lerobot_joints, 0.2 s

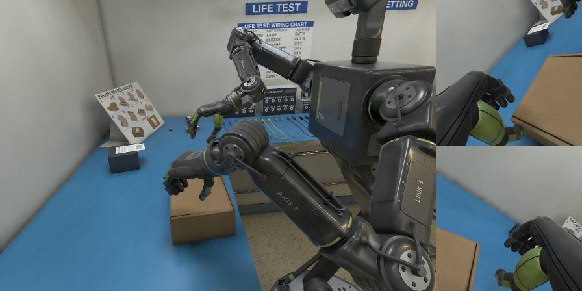R joints 121 25 -119 128 47 -83 120, 477 -80 1088, 36 -3 -93, 92 -14 36, 37, tips 15 22 124, 21 74 125, 4 75 125, -12 75 122, -27 77 109. L joints 37 39 -14 110 68 -78 1, 509 183 1058, 11 -29 -95, -78 57 -26, 37, tips 15 -20 125, 21 -73 125, 4 -73 125, -13 -74 121, -27 -75 109. Torso joints 463. Base. Camera 488 684 1365, -8 -92 -38, -99 10 -4
{"right_j1.pos": 121.0, "right_j2.pos": 25.2, "right_j3.pos": -119.0, "right_j4.pos": 128.5, "right_j5.pos": 47.3, "right_j6.pos": -83.1, "right_j7.pos": 120.2, "right_grip.pos": 39, "right_thumb_x.pos": 15.2, "right_thumb_y.pos": 21.7, "right_thumb_z.pos": 123.7, "right_index_x.pos": 20.5, "right_index_y.pos": 73.8, "right_index_z.pos": 125.1, "right_middle_x.pos": 4.4, "right_middle_y.pos": 74.5, "right_middle_z.pos": 125.3, "right_ring_x.pos": -12.0, "right_ring_y.pos": 75.2, "right_ring_z.pos": 121.9, "right_little_x.pos": -27.1, "right_little_y.pos": 76.9, "right_little_z.pos": 109.3, "left_j1.pos": 37.3, "left_j2.pos": 39.1, "left_j3.pos": -14.5, "left_j4.pos": 110.0, "left_j5.pos": 68.2, "left_j6.pos": -78.2, "left_j7.pos": 0.6, "left_grip.pos": 39, "left_thumb_x.pos": 14.8, "left_thumb_y.pos": -20.4, "left_thumb_z.pos": 124.7, "left_index_x.pos": 21.1, "left_index_y.pos": -72.9, "left_index_z.pos": 125.3, "left_middle_x.pos": 3.9, "left_middle_y.pos": -72.5, "left_middle_z.pos": 125.1, "left_ring_x.pos": -12.7, "left_ring_y.pos": -73.5, "left_ring_z.pos": 121.3, "left_little_x.pos": -27.2, "left_little_y.pos": -74.9, "left_little_z.pos": 109.3, "t1.pos": 463.3, "forward.pos": 0.0, "left.pos": 0.0, "turn_left.pos": 0.0}

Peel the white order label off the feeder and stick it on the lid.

{"right_j1.pos": 123.1, "right_j2.pos": 33.2, "right_j3.pos": -120.1, "right_j4.pos": 121.7, "right_j5.pos": 47.3, "right_j6.pos": -72.0, "right_j7.pos": 109.8, "right_grip.pos": 40, "right_thumb_x.pos": 15.2, "right_thumb_y.pos": 19.1, "right_thumb_z.pos": 124.7, "right_index_x.pos": 21.5, "right_index_y.pos": 73.8, "right_index_z.pos": 125.1, "right_middle_x.pos": 3.4, "right_middle_y.pos": 74.7, "right_middle_z.pos": 125.3, "right_ring_x.pos": -12.0, "right_ring_y.pos": 75.0, "right_ring_z.pos": 121.8, "right_little_x.pos": -27.1, "right_little_y.pos": 76.6, "right_little_z.pos": 109.3, "left_j1.pos": 37.3, "left_j2.pos": 39.2, "left_j3.pos": -14.4, "left_j4.pos": 110.1, "left_j5.pos": 68.3, "left_j6.pos": -78.2, "left_j7.pos": 0.6, "left_grip.pos": 39, "left_thumb_x.pos": 14.6, "left_thumb_y.pos": -20.5, "left_thumb_z.pos": 124.7, "left_index_x.pos": 21.2, "left_index_y.pos": -72.9, "left_index_z.pos": 125.3, "left_middle_x.pos": 3.9, "left_middle_y.pos": -72.5, "left_middle_z.pos": 125.1, "left_ring_x.pos": -12.7, "left_ring_y.pos": -73.6, "left_ring_z.pos": 121.2, "left_little_x.pos": -27.2, "left_little_y.pos": -74.9, "left_little_z.pos": 109.2, "t1.pos": 462.6, "forward.pos": 0.0, "left.pos": 0.0, "turn_left.pos": 0.0}
